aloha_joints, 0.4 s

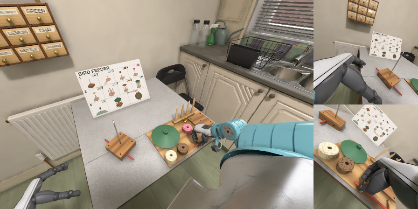R joints -36 17 44 127 47 -62 -11, 247 -468 807, 1 1 -100, 98 -19 0, 14, tips 15 32 125, 21 62 125, 4 61 125. L joints 11 18 -22 117 40 -52 47, 454 32 895, 0 -82 -57, -100 0 0, 96, tips 15 12 123, 21 -106 124, 4 -106 125. Torso joints 303. Base. Head -45 41. Camera 130 -60 1368, 54 -54 -65, -70 -71 0
[0.191, 0.317, -0.383, 2.042, 0.690, -0.912, 0.812, 1.00, 0.015, 0.012, 0.123, 0.021, -0.106, 0.124, 0.004, -0.106, 0.125, -0.623, 0.289, 0.773, 2.223, 0.812, -1.085, -0.196, 0.15, 0.015, 0.032, 0.125, 0.021, 0.062, 0.125, 0.004, 0.061, 0.125, 0.303, 0.000, 0.000, 0.000, -0.782, 0.707]

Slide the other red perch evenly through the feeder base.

[0.191, 0.317, -0.383, 2.042, 0.690, -0.912, 0.812, 1.00, 0.015, 0.012, 0.123, 0.021, -0.106, 0.124, 0.004, -0.106, 0.125, -0.616, 0.276, 0.758, 2.208, 0.788, -1.071, -0.193, 0.15, 0.015, 0.032, 0.125, 0.021, 0.062, 0.125, 0.004, 0.061, 0.125, 0.303, 0.000, 0.000, 0.000, -0.780, 0.708]
